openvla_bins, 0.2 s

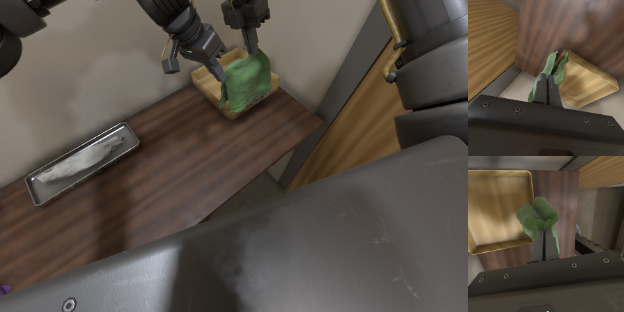R 52 -292 566, 28 56 78, 72 42 -56, 2. L -34 -203 521, 43 35 83, -72 -42 55, 2. Base. Camera 600, 0 -46 -89

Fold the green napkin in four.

128 128 128 128 128 128 7 128 128 128 128 128 128 7 139 128 110
